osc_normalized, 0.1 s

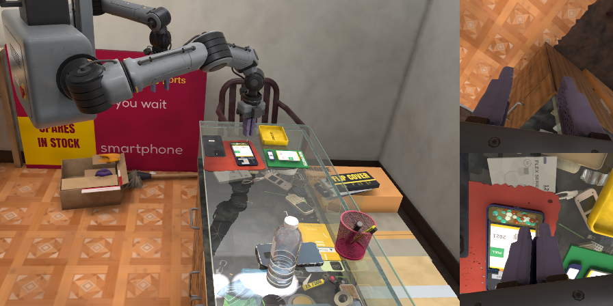R 631 -172 1018, 0 -1 -100, 100 -5 0, 9. L 472 250 1061, 0 0 -100, 100 0 0, 50. Base. Camera -260 -1246 1723, 52 69 -50, 82 -56 9

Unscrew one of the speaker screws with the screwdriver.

[0.002, 0.002, 0.011, 0.008, -0.002, -0.169, 1.00, 0.000, 0.000, 0.000, 0.000, 0.000, 0.000, -0.07, 0.000, 0.000, 0.000]
